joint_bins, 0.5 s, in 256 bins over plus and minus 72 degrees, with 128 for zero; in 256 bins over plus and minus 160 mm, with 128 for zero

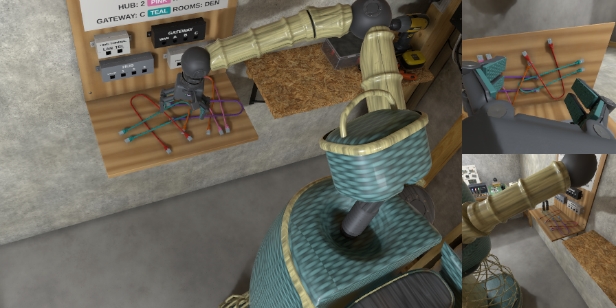R joints 114 21 66 106 103 65 -72, 693 78 1058, 12 9 -99, 47 87 13, 112. Torso joints 692. Base. Camera -175 522 2260, 45 -35 -82, -46 -88 12

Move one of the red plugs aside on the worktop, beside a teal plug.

126 130 131 125 136 141 116 255 128 128 128 128
